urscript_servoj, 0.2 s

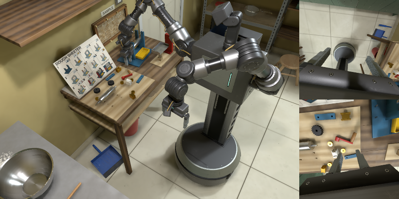R joints 11 130 -57 116 -38 19 -4, 203 -656 152, -1 0 -100, -97 -26 1, 41. L joints 142 -9 -136 83 -38 57 -172, 528 7 329, 0 0 -100, 0 -100 0, 110. Torso joints 689. Base. Camera 1096 406 1213, -49 -48 -73, -66 75 -5
servoj([0.1950, 2.2669, -0.9891, 2.0244, -0.6652, 0.3403, -0.0693]) # right
rq_move(160) # right
servoj([2.4831, -0.1544, -2.3728, 1.4566, -0.6655, 0.9897, -3.0066]) # left
rq_move(0) # left
set_torso([0.689])
set_base([0.000, 0.000, 0.0000])

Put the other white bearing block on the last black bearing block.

servoj([0.0990, 2.1844, -0.7949, 2.1057, -0.7219, 0.2310, 0.1583]) # right
set_base([0.000, 0.000, 0.0001])
